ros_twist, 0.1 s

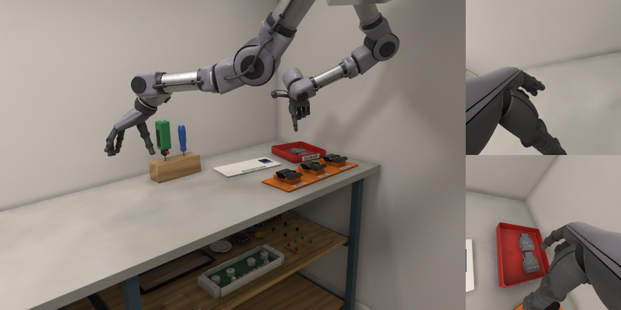R 153 -514 963, -10 -1 -99, -7 -100 2, 56, tips 15 -2 125, 25 95 125, 5 43 74, -11 40 66, -27 38 59. L 623 5 996, 0 0 -100, -100 0 0, 96, tips 15 12 123, 26 -105 124, 5 -106 125, -16 -106 122, -40 -102 103. Base. Camera 114 1005 1298, 19 -94 -29, -98 -19 -3

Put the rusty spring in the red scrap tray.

right_twist: {linear: {x: -0.003, y: 0.015, z: 0.001}, angular: {x: 0.00, y: 0.00, z: 0.00}}
right_gripper: {position: 0.069}
right_thumb: {thumb_x: 0.000, thumb_y: -0.026, thumb_z: -0.008}
right_index: {index_x: 0.003, index_y: 0.024, index_z: -0.006}
right_middle: {middle_x: 0.000, middle_y: 0.000, middle_z: 0.000}
right_ring: {ring_x: 0.000, ring_y: 0.000, ring_z: 0.000}
right_little: {little_x: 0.000, little_y: 0.000, little_z: 0.000}
left_twist: {linear: {x: 0.000, y: 0.000, z: 0.000}, angular: {x: 0.00, y: 0.00, z: 0.00}}
left_gripper: {position: 0.096}
left_thumb: {thumb_x: 0.000, thumb_y: 0.000, thumb_z: 0.000}
left_index: {index_x: 0.000, index_y: 0.000, index_z: 0.000}
left_middle: {middle_x: 0.000, middle_y: 0.000, middle_z: 0.000}
left_ring: {ring_x: 0.000, ring_y: 0.000, ring_z: 0.000}
left_little: {little_x: 0.000, little_y: 0.000, little_z: 0.000}
cmd_vel: {linear: {x: 0.000, y: 0.000}, angular: {z: 0.00}}
